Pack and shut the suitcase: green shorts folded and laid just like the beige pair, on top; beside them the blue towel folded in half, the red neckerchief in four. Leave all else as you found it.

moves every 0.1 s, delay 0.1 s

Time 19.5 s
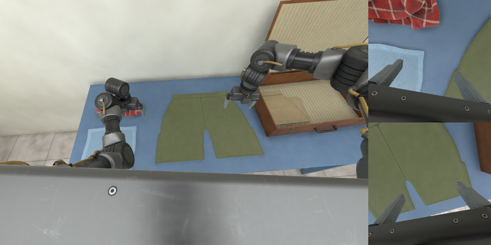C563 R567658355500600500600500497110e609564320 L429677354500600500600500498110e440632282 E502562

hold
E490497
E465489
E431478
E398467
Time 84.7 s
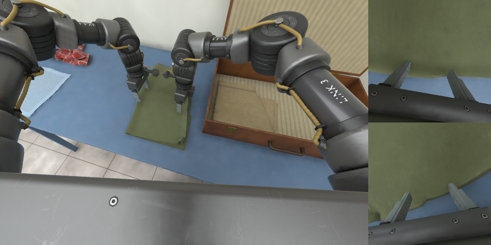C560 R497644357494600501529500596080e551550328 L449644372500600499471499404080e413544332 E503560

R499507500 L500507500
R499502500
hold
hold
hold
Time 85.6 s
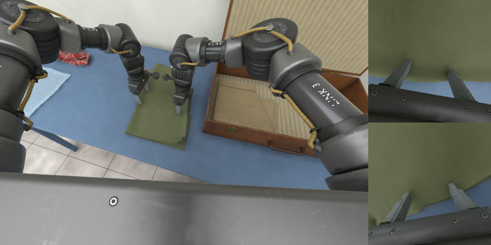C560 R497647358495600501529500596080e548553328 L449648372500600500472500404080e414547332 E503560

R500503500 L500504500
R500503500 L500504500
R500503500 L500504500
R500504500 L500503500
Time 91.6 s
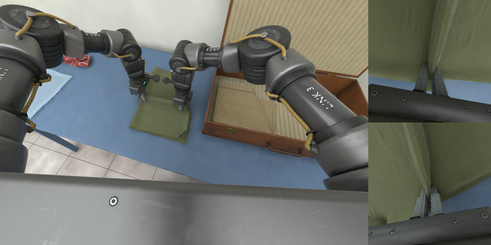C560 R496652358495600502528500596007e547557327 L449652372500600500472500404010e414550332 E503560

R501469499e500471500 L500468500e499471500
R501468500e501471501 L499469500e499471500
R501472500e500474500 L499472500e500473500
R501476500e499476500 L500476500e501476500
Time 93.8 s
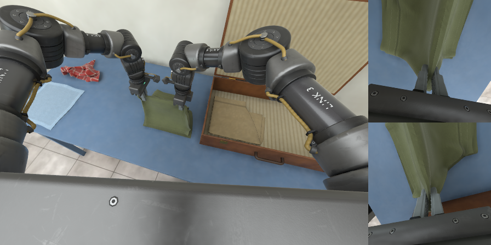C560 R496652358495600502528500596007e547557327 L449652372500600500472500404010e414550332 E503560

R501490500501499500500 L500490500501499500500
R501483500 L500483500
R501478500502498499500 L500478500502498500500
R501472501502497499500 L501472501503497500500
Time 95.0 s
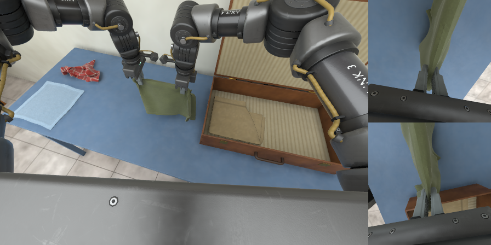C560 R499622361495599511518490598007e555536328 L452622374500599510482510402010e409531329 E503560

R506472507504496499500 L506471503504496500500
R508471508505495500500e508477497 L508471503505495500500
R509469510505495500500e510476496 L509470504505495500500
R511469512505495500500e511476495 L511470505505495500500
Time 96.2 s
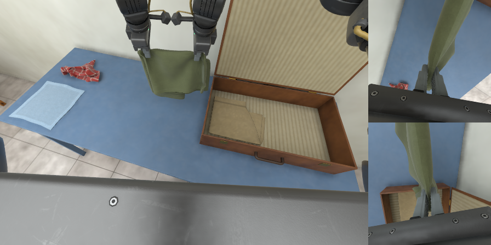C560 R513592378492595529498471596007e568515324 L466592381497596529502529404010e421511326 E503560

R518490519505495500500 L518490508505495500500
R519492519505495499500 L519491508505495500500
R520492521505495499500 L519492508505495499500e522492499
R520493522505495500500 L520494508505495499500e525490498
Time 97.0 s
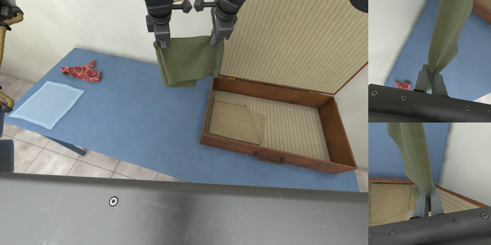C560 R529587395488591539485460590007e578515323 L481587388493591540515541410010e438508326 E503560

R509499510502498499500 L509499504502498500500
R504499505
L501499500
hold
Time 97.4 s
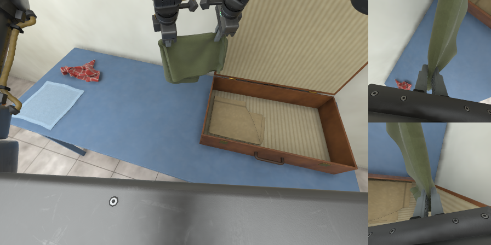C560 R531587398488591540483458589007e579515323 L484587389492591541516542411010e441509326 E503560

hold
hold
hold
hold
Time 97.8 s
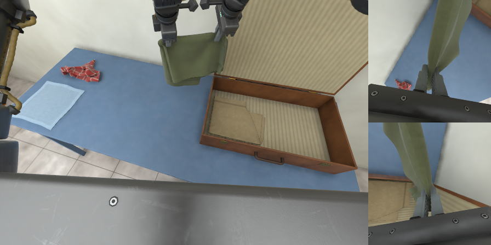C560 R531587398488591540483458589007e579515323 L484587389492591541516542411010e441509326 E503560

hold
hold
hold
hold
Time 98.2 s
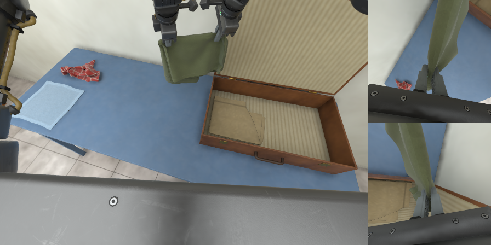C560 R531587398488591540483458589007e579515323 L484587389492591541516542411010e441509326 E503560

hold
hold
hold
hold
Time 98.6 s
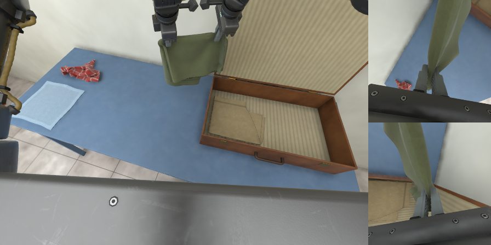C560 R531587398488591540483458589007e579515323 L484587389492591541516542411010e441509326 E503560

hold
B500500496
B500500485
B500500469
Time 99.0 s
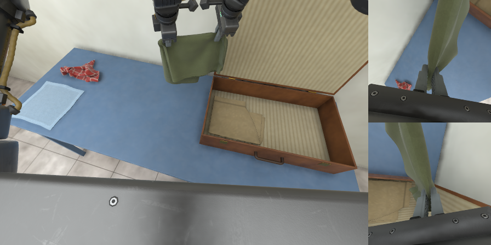C560 R531587398488591540483458589007e579515323 L484587389492591541516542411010e442509326 E503560

R503499499 L503499499 B500500453
R505499499 B500500440
R505499499 L505499499 B500500431
R503499499 B500500425
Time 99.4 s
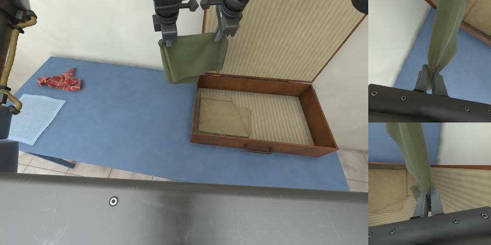C560 R532587398488591540483458589007e579515323 L484587389492591541516542411010e442509326 E503560

B500500426
B500500431
B500500439
B500500451
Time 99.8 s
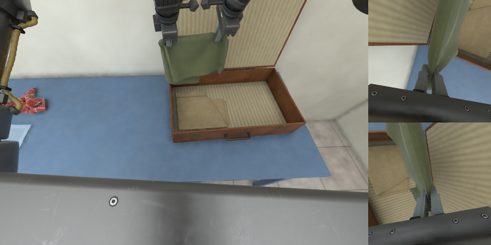C560 R532587398488591540483458589007e579515323 L484587389492591541516542411010e442509326 E503560

B500500466
R497499500 L497499499 B500500483
hold
R495499500 L495499500
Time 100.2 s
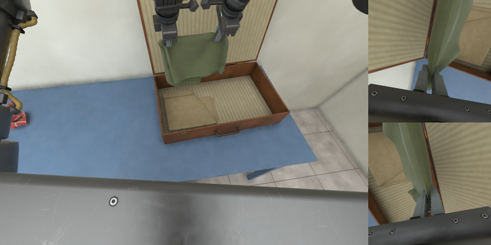C560 R531587398487591540483458589007e578515323 L484587389492591542516542411010e441509326 E503560

hold
R500500499
hold
hold
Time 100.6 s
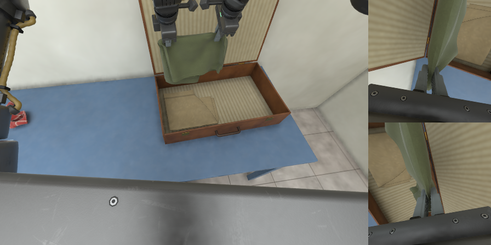C560 R531587398488591540483458589007e579515323 L484587389492591542516542411010e442509326 E503560

hold
hold
hold
hold
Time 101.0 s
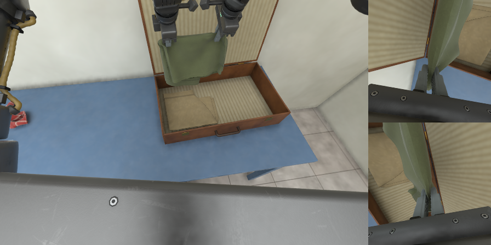C560 R531587398488591540483458589007e579515323 L484587389492591542516542411010e442509326 E503560

hold
hold
hold
hold
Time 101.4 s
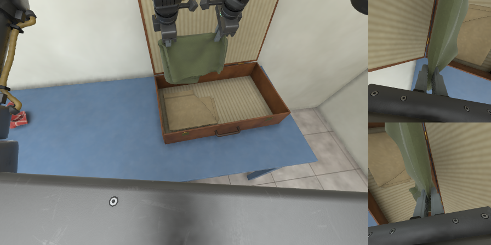C560 R531587398488591540483458589007e579515323 L484587389492591542516542411010e441509326 E503560

hold
hold
hold
hold
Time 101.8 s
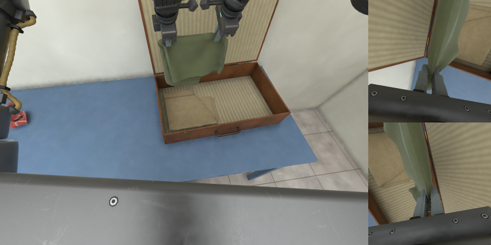C560 R531587398488591540483458589007e579515323 L484587389492591542516542411010e441509326 E503560

hold
hold
hold
hold
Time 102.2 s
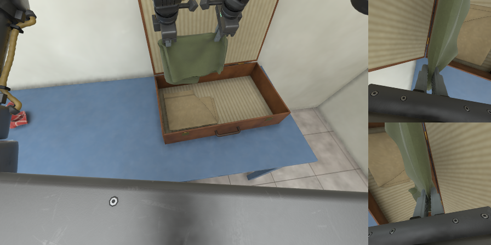C560 R531587398488591540483458589007e579515323 L484587389492591542516542411010e441509326 E503560

hold
hold
hold
hold
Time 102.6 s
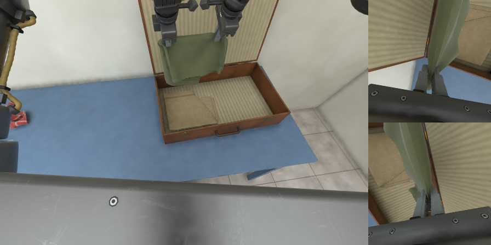C560 R531587398488591540483458589007e579515323 L484587389492591542516542411010e441509326 E503560

hold
hold
hold
hold
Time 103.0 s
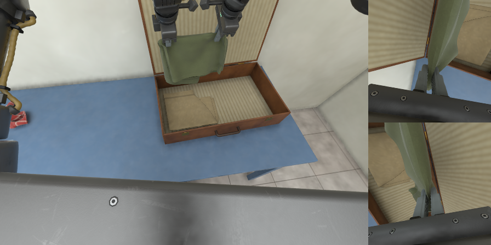C560 R531587398488591540483458589007e579515323 L484587389492591542516542411010e441509326 E503560

hold
hold
hold
hold
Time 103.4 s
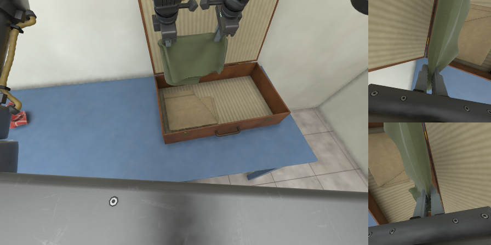C560 R531587398488591540483458589007e579515323 L484587389492591542516542411010e441509326 E503560

hold
hold
hold
R499501502 L499501502
R497503506 L497504506
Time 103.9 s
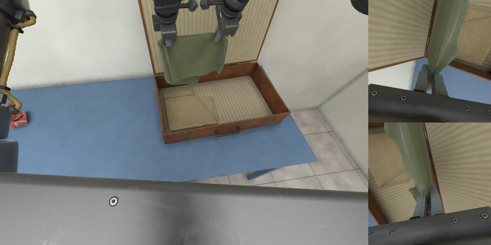C560 R531587398488591540483458589007e579515323 L484587389492591542516542411010e441509326 E503560

R495507511 L495507510
R494510515 L494510514
R493513517 L493513516
R492515518 L493515517
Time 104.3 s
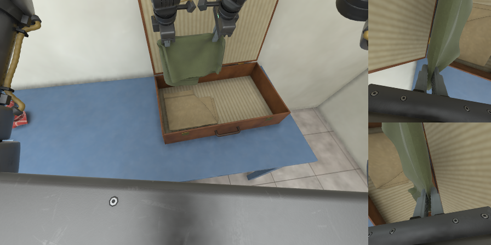C560 R530590402488591540483458589007e574518325 L482590393492591541516542411010e442511327 E503560

R493517518501499501500 L493516516501499500500
R494517516 L494518515
R496518515 L496519514
R497519513 L497519513
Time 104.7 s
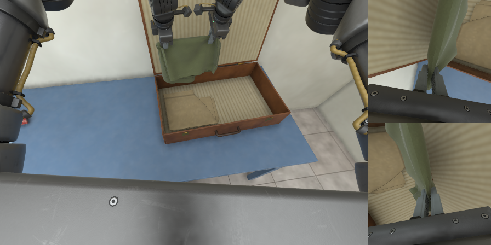C560 R527597409487591540482458589007e566525327 L479597400492591542517542411010e443518330 E503560

R497520513 L497520513500500499500
R497522512 L498521512
R498523511 L498523511
R499524509 L498524509
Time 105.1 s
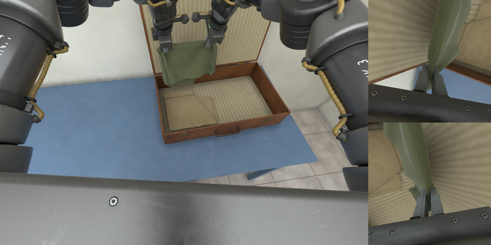C560 R525605414487591540482458589007e557534328 L478605405492591541518542411010e445525332 E503560

R499524506 L499524505
R499524503 L500524502
R500524500 L500524499
R501525497 L501524497e503513502
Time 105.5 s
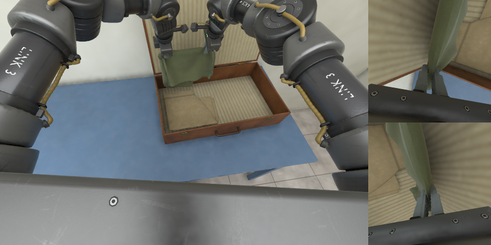C560 R525617417487591540482458589007e551546328 L478617408492591541518542411010e447535333 E503560

R502524495 L501524495
R502523493 L502523492
R502519491 L501521490
R502517489 L501517490
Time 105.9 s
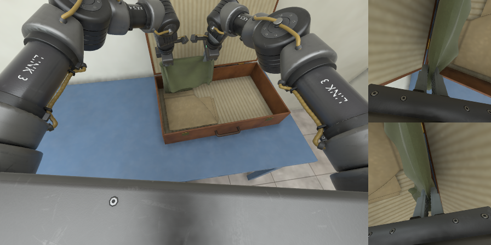C560 R525626416487591540482458589007e554549329 L478626406492591541518542411010e447539334 E503560

R501512491 L501513490e496510502
R501508493 L502508493e496508501
R501504496 L501504496e498506501
hold
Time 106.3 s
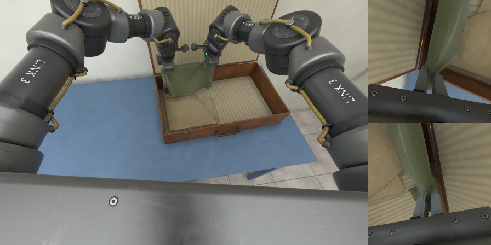C560 R526632412487590540483458589007e560551330 L479632403492591542518542411010e445543334 E503560

hold
hold
hold
L500499499
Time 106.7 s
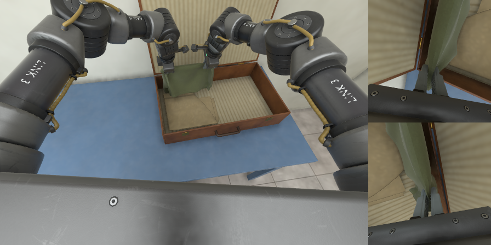C560 R526632412487590540483458589007e561551330 L479632403492591541518542411010e445543334 E503560

hold
hold
hold
hold
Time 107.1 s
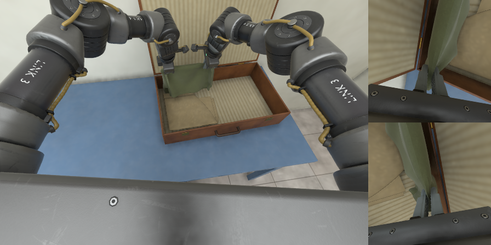C560 R526632412487590540483458589007e561551330 L479632402492591542518542411010e445543334 E503560

hold
R500497500 L500497500
R500494501501500500500 L500494501501500501500
R500491502 L499491502
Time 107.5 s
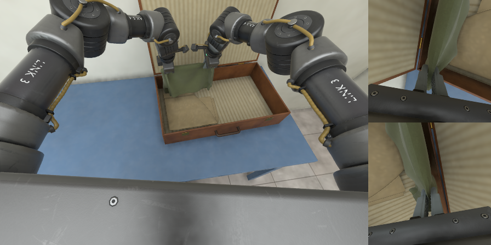C560 R526631412487590541482457589007e561550330 L479631403492590542518543411010e445543334 E503560

R500489503501500500500 L499489503
R499486505502500500500 L499487504502500500500
R499486507 L499485506
R499486507502500501500 L499485507502500501500
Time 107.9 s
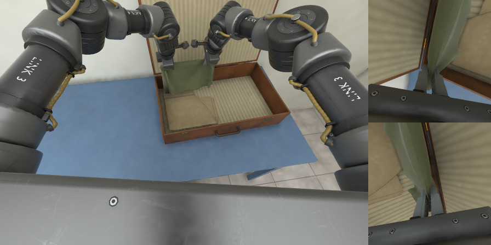C560 R526627414487590542482456588007e560548330 L478627404492590544517544412010e445541334 E503560

R498487507502500501500 L499486508502500501500
R499487508503500501500 L499488508503500501500
R499488509503500500500 L498488509
R499488511503501500500 L498488510503500500500
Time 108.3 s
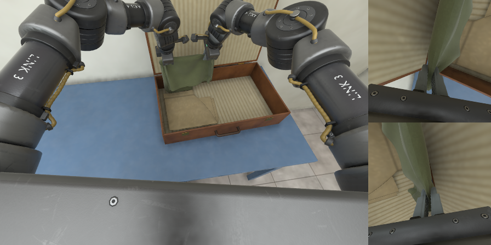C560 R525622417486588545482453586007e558546329 L478622408490588546517547413010e446538334 E503560

R497488513504501501500 L498488511504500501500
R497489514504500501500 L497489513505500501500
R498493514504500501500 L497491514504500501500
R499499514e478512497 L498497514503500501500
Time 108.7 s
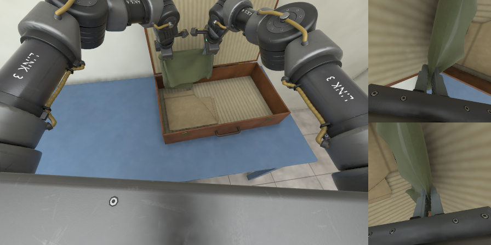C560 R524618423485586549483449584007e552548329 L477617414490586551517552416010e447537334 E503560

R498503513503500500500e476519495 L498502513503500501500
R497506510503500500500e482519497 L498508509
R498510505 L498511504502500500500
R500512500 L500513499e495512501
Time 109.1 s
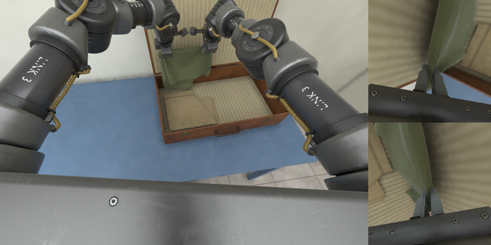C560 R523619427485584552484446583007e546553327 L476619417489584553516554417010e449540333 E503560

R502513496 L501512495
R503512492 L502511492
R502509490500500500500e520497504 L502509490499500500500
R502505489e523495505 L502506488
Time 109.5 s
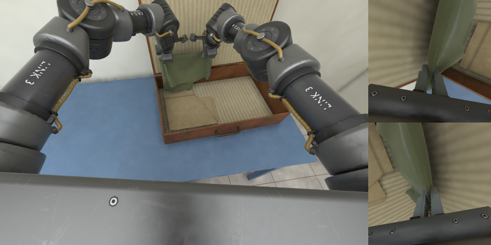C560 R524625424485584552484446582007e551554328 L476625415489584553516554418010e447544334 E503560

R502504488499500500500e525494503 L502504488499500500500
R502501490 L501502490
R501501491 L501501492499500500500
L501499496
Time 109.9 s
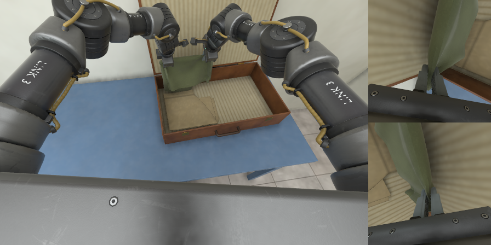C560 R524626420485584551484447583007e560552329 L477626411489585552516553417010e445544334 E503560

hold
hold
hold
hold
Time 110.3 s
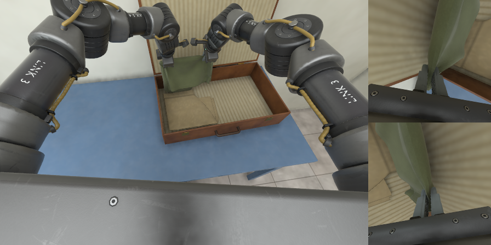C560 R525626420485585551484447583007e560552329 L477627411489585552516553417010e445544334 E503560

L500499499
R500499499500500500500
hold
hold
